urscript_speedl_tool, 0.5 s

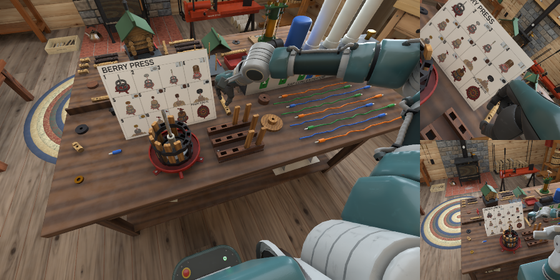R 49 440 494, 0 100 4, -59 -3 81, 12, tips 15 28 124, 15 66 125, 7 43 74, -10 40 66, -21 39 59. Base. Camera 631, 0 82 58, 100 0 0

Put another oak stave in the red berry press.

speedl(in_tool([-0.106, -0.031, 0.049, 0.05, 0.03, 0.57]), a=5)
rq_move(223)
set_thumb([0.000, 0.000, 0.000])
set_index([0.000, 0.000, 0.000])
set_middle([0.000, 0.000, 0.000])
set_ring([0.000, 0.000, 0.000])
set_little([0.000, 0.000, 0.000])
set_base([0.000, 0.000, 0.000])
